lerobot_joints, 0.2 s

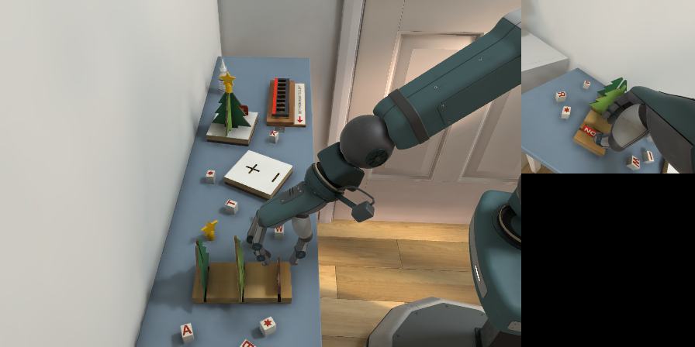R joints -26 5 117 18 20, 512 251 79, -2 22 -98, 98 18 2, 29, tips 15 25 124, 21 69 125, 4 69 126. Torso joints 490. Base. Camera 428 679 660, 19 -71 -67, -97 -25 -1
{"j1.pos": -26.2, "j2.pos": 5.0, "j3.pos": 117.1, "j4.pos": 18.0, "j5.pos": 19.8, "grip.pos": 30, "thumb_x.pos": 15.0, "thumb_y.pos": 24.6, "thumb_z.pos": 124.2, "index_x.pos": 20.9, "index_y.pos": 68.5, "index_z.pos": 125.0, "middle_x.pos": 4.2, "middle_y.pos": 68.8, "middle_z.pos": 125.8, "t1.pos": 489.6, "forward.pos": 0.0, "left.pos": 0.0, "turn_left.pos": 0.0}

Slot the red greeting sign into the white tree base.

{"j1.pos": -26.2, "j2.pos": 5.4, "j3.pos": 117.4, "j4.pos": 17.4, "j5.pos": 19.8, "grip.pos": 30, "thumb_x.pos": 15.2, "thumb_y.pos": 24.4, "thumb_z.pos": 123.9, "index_x.pos": 20.9, "index_y.pos": 68.6, "index_z.pos": 125.0, "middle_x.pos": 4.3, "middle_y.pos": 68.6, "middle_z.pos": 125.9, "t1.pos": 489.5, "forward.pos": -0.1, "left.pos": 0.0, "turn_left.pos": 0.0}
